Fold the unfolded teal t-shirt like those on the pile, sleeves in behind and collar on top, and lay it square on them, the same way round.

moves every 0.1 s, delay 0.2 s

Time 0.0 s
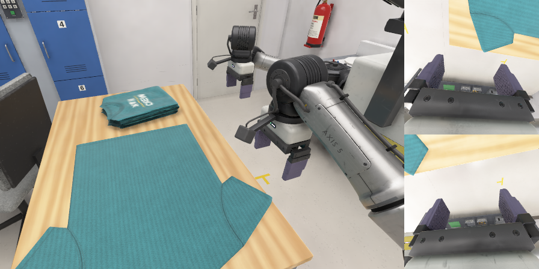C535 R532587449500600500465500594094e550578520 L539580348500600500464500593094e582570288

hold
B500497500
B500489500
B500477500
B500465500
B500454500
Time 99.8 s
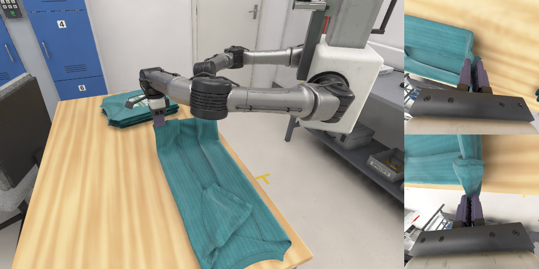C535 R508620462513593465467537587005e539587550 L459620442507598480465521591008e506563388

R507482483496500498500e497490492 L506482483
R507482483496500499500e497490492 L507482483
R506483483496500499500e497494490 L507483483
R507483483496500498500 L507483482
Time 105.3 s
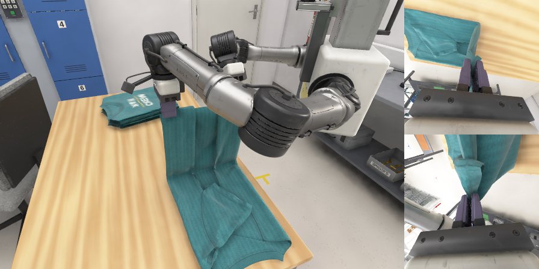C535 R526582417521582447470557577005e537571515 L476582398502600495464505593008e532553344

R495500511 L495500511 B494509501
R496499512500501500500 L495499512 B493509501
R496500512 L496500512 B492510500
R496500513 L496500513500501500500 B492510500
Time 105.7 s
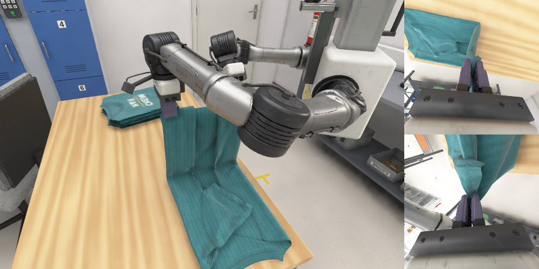C535 R526582417520582447471557577005e538572515 L476582398502600495464505593008e531552342

R495500513 L495501514 B492511501
R494499514 L494499514 B492511501
R494500514 L494500514 B491512501
R495500514 L495500515 B491512501
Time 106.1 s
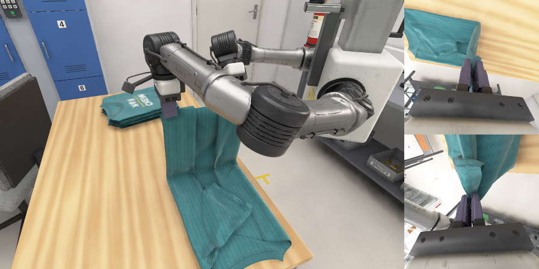C535 R526582417520582447471557577005e540573514 L476582398502600495465506593008e530551341

R495500515 L495500516 B490513501
R494500516 L494499516 B490513501
R493500517 L493500517 B490513501
R494500516 L494500517 B490513501
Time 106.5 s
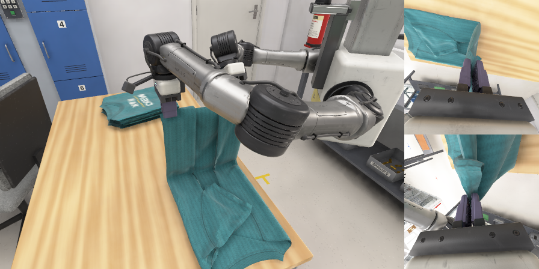C535 R526582417520582447471557577005e543574513 L476582398502600495465506593008e529550340

R494500517 L494500518e493494516 B490514501
R494500517 L494500517 B490514501
R493500517499501500500 L493499517 B489514501
R494499518 L493500518 B489514501
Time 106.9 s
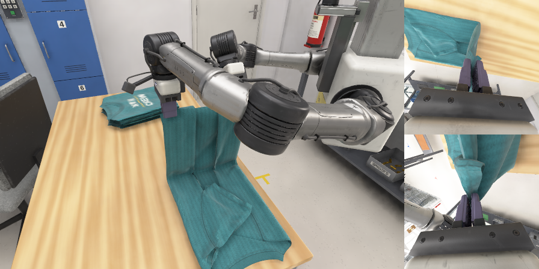C535 R526582417520582447470557577005e546575511 L476582398502600495464506593008e529548340

R494500518 L494501519500501500500 B490515501
R493500517 L493500518 B490515501
R492500517e503499513 L492499518 B489515502
R494500518 L494500518 B488515502
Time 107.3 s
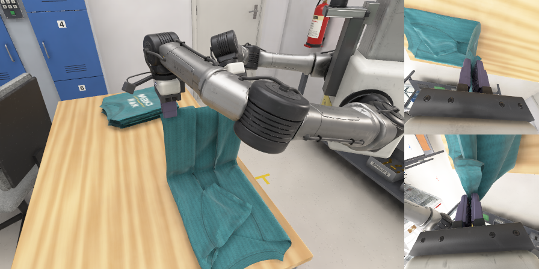C535 R526582417520582446471557577005e549576509 L476582398502600495465506593008e528547340

R495500518 L495501519 B489515501
R494500518 L494500518 B489515501
R492499518 L492499518 B489514501
R493500518 L493499518 B489514501
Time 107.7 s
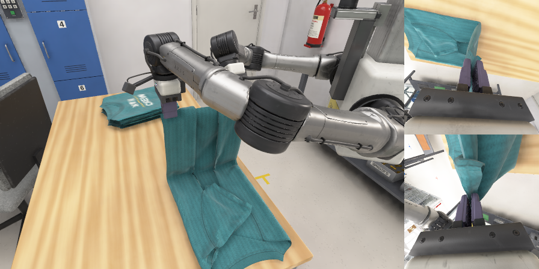C535 R526582417520582446470557576005e553576507 L476582398502600495465506593008e529547339

R494501518 L494501519 B490515501
R494500518500501500500 L494500518 B490515501
R493499516 L493499517 B490514501
R494500516 L494500517500501501500e497497518 B490513501
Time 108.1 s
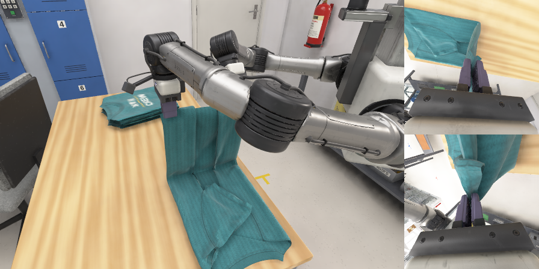C535 R526582417520582446471557577005e557577505 L476582398502600495464506593008e529547340

R494500517 L495501518e497497519 B490513501
R495500517 L494500517 B490514501
R494500516 L494499516 B490514501
R494500515 L494500515 B491513501
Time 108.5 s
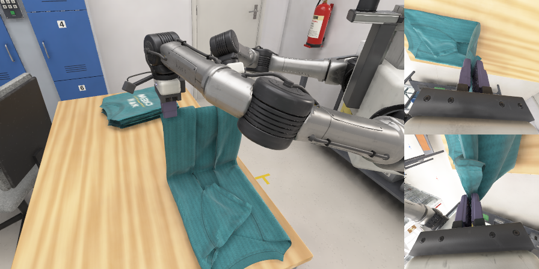C535 R526582417520582447471557577005e561577502 L476582398502600495465506593008e530547341

R495500515 L495500516 B491512501
R495500515 L495500516 B491512501
R495500515 L495500515 B492512501
R495500513 L495500513 B492511501
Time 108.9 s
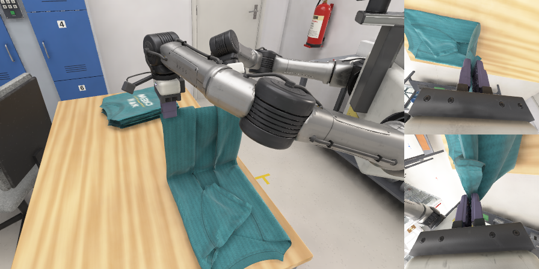C535 R526582417520582447471557577005e564578499 L476582398502600495465506593008e532547342

R495499512 L494499512 B492510501
R497499513 L496500513 B493510501
R496500512 L496501513 B493510501
R495500511500501500500 L496500511 B493509501
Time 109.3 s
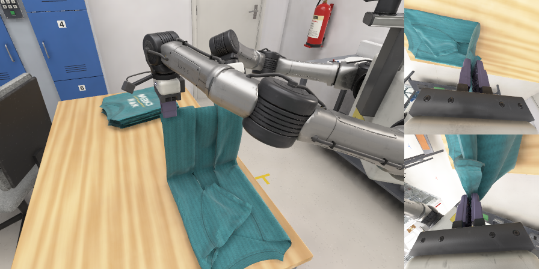C535 R526582417520582447470557577005e567578496 L476582398502600495464506593008e533548344

R496500510 L497500510 B494509500
R497500510 L497500510 B495508500
R497500509 L496499510500501500500 B495507500
R497500508e502498505 L497499509 B495507501
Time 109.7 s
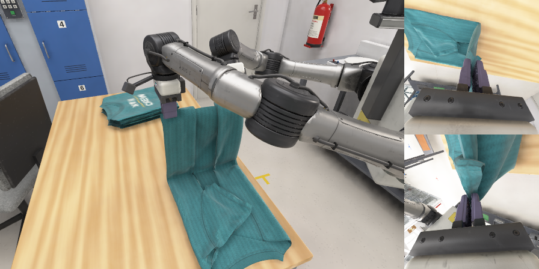C535 R526582417520582447471557577005e569578494 L476582398502600495464506593008e535549346

R498500507e502498505 L498500508 B495506501
R498499506e501499503 L498500506 B496505501
R498500506e501500503 L498501506 B497505500
R497500506 L497500506 B497505500
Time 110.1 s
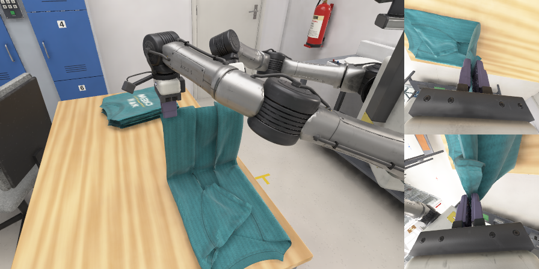C535 R526582417520582447471557577005e571578492 L476582398502600495465506593008e536549347

R498500504 L498500504 B497504500
R500500503 L500500503
R500500502 L500500502 B499502500
L499499503
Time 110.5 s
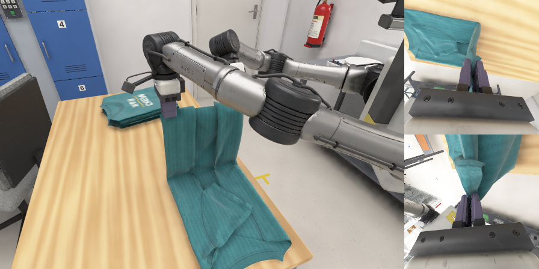C535 R526583416520582447471557577005e572578491 L476582397502600494465506593008e537550348

R499499501 L498500501
R500500500
hold
hold
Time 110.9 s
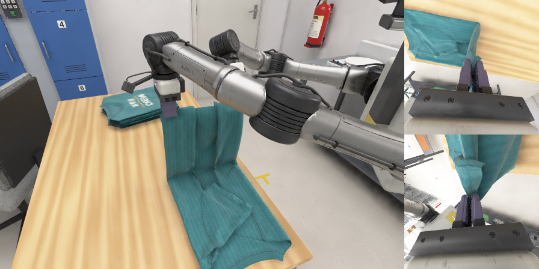C535 R526582417520582447471557577005e572577491 L476582398502600495465506593008e537550349

L500499500
hold
hold
hold
hold
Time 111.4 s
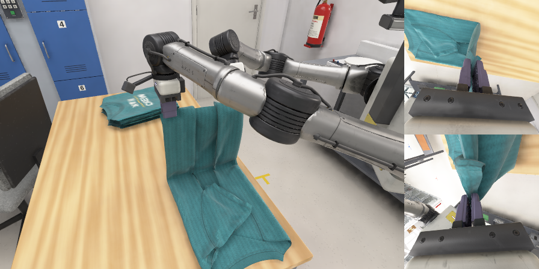C535 R526582417520582447471557577005e572578491 L476582398502600495465506593008e537550349

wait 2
R501503497501500500500 L501503497
R503506493502500501500 L503506493
R504508490503500501500 L504509490501500500500
R504509489504500501500 L504509489
R504510489504500502500 L504510489501500500500
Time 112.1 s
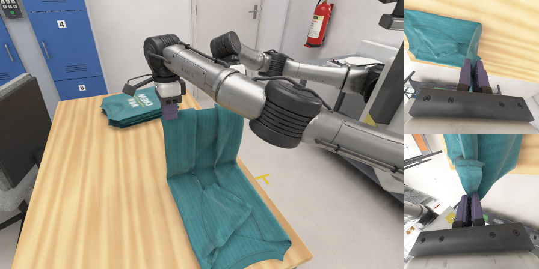C535 R527584414519584449470554578005e572578490 L477584396502600495465505593008e537550344

R505510489504500502500 L505510489
R505510488504500501500 L506511488501500500500
R505511487504500501500 L505511488
R505512487504500502500 L505512487501500500500
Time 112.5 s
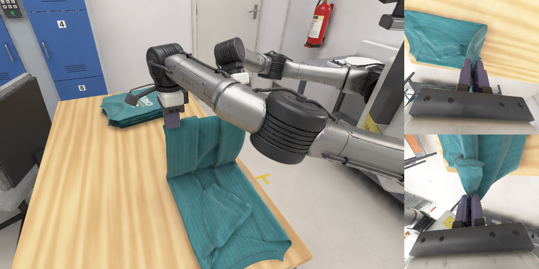C535 R529589410517587454469549582005e570578488 L479589391501600496465504594008e536552335

R506513487505500502500 L505512486501500501500
R506513486505500502500 L506513485502500501500
R506514485505500502500 L506514485
R506514485506500502500 L506515485
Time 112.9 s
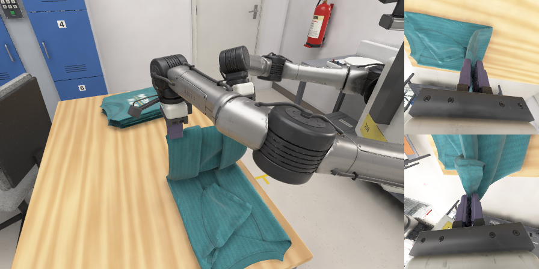C535 R531594404515591460468542585005e569579485 L481594385500600498465502594008e536554325

R506515485506500502500 L506515485501500500500e502503480
R506514484506500502500 L507515484502499500500
R506515484506500502500 L507514484
R507516483505500502500 L507516483501500500500
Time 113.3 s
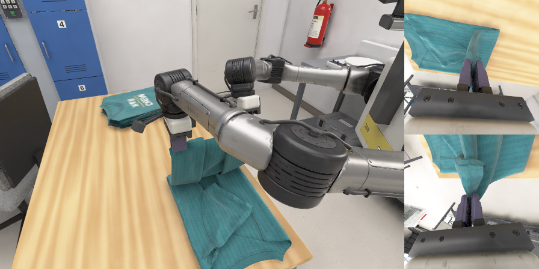C535 R534600398512594468467534588005e567579480 L484600379500600499464500593008e536556316

R507517484505500502500 L506516484501500500500
R507517484505500502500 L506517483502500500500
R507517483505500502500 L506518483502500501500
R506517483504500502500 L507518483502500501500
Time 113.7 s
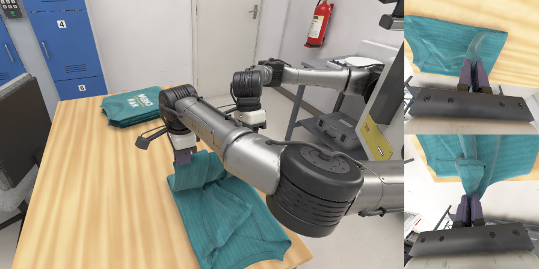C535 R536607391510596475466527590005e565580474 L487607372500600501464499593008e538559308

R507517483504500502500e496499485 L507517483
R507518484504500502500e496500484 L507517483502500500500
R507518484505500502500 L506518484
R506518484505500501500 L506518483501500500500
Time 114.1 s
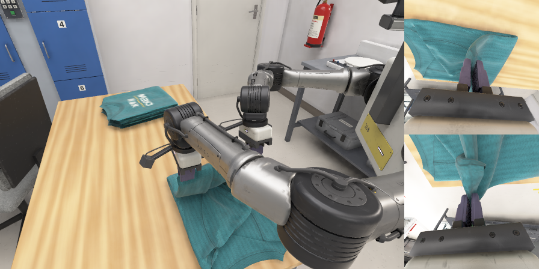C535 R539614384507598481465521591005e564581468 L490614365499600504464496593008e540563299

R506517483504500501500 L507517483502500501500
R506517483504500502500 L507517483
R507517483504500502500 L507517484e509505482
R507516484504500502500 L506517484501500500500e508503485
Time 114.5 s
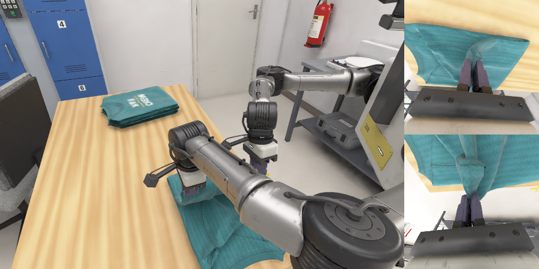C535 R542622377505599487465514593005e563583461 L493622358498600506464494593008e543567291

R506516484503500501500 L506516484e508506485
R506515484503500501500 L506515484501500500500e509507484
R507515484 L506515484501500501500
R507514485502500501500 L506515484
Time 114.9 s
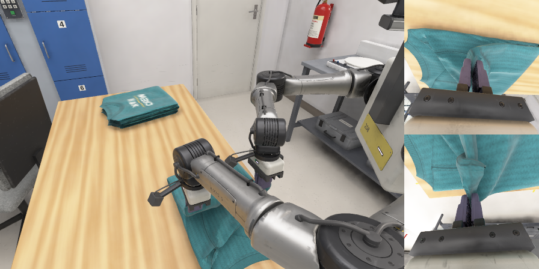C535 R545628370503600492465509593005e562585453 L495628351498600507464493593008e547569285

R506515485502500501500 L506514485501500500500
R505513486502500501500 L506513486501500500500
R506513486502500501500 L506513486
R506512487502500501500 L506513487501500500500
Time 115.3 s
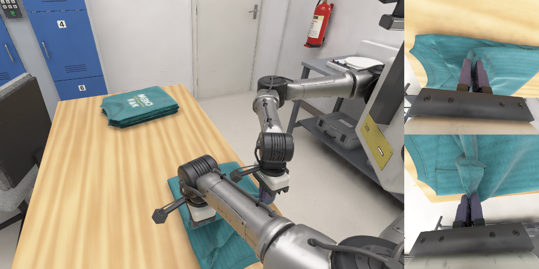C535 R547634364502600494465506593005e562588446 L498634345497600508465491593008e550572280

R505512487502500501500 L505512487
R505511488502500501500 L504511487
R505511488 L504511488501500501500
R504510489501500501500 L505510489
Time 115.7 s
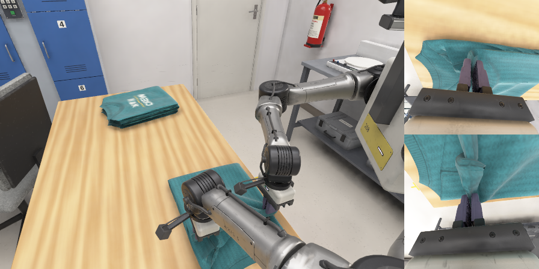C535 R549639359501600497464503593004e563590440 L500639340497600509465491593008e553575275

R504509490502500500500 L505510490
R504508490 L504509491
R504508491501500501500 L503508491
hold
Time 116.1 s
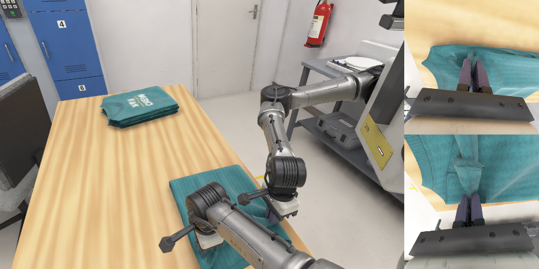C535 R551643354501600500464501593004e564592435 L502643336496599510465490593008e556576272

R501502498
hold
L500500500
hold
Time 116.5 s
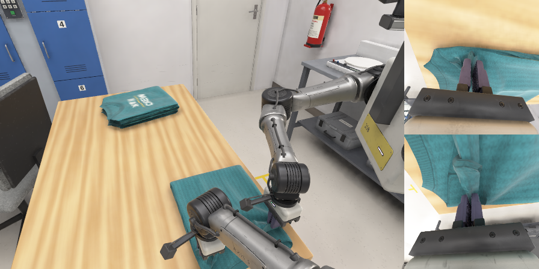C535 R552645353500600500464500593004e564592433 L502645334496599510465490593008e557577271

R501500500500500500514
R501500499499500499503 L500500499499500499500
R500500498498500499509 L501500498497500499506
R501501497497500499500 L501500497495500498500
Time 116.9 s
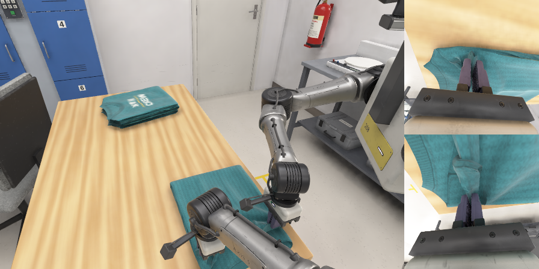C535 R552645353500600499464501593004e564592433 L502645334497600509465490593008e557577271

R501501497496500499508 L501501497495500498515
R502501496496500498500 L501501497495500498500
R501500496496500498509 L501500496495500498510
R502501496496500498500 L502500495494500498500
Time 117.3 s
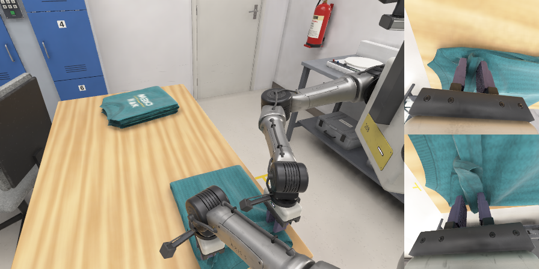C535 R552645352502600494464506593023e564594434 L503645333499600502465498593023e555576273

R501501496495500498509 L502500495494500498510
R502500496494500498500 L502500496493500498500
R502500496494500498510 L501500496493500497511
R502500495494500498500 L502500496493500497500e494493508
